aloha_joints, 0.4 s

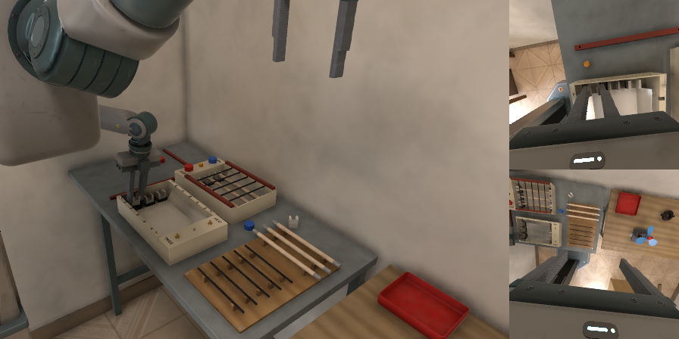R joints -23 133 41 124 128 -77 53, 435 -290 584, 0 0 -100, 0 -100 0, 128. L joints 16 48 -54 120 -139 98 -32, 346 307 43, -11 14 -98, 99 2 -11, 27. Torso joints 919. Base. Camera -103 -767 725, 60 66 -45, 76 -65 5
[0.272, 0.841, -0.936, 2.094, -2.431, 1.702, -0.565, 0.21, -0.398, 2.313, 0.718, 2.165, 2.237, -1.348, 0.928, 1.00, 0.919, 0.000, 0.000, 0.000]

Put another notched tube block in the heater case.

[0.260, 0.841, -0.938, 2.081, -2.450, 1.658, -0.576, 0.00, -0.398, 2.313, 0.718, 2.165, 2.236, -1.348, 0.928, 1.00, 0.919, 0.000, 0.000, 0.000]
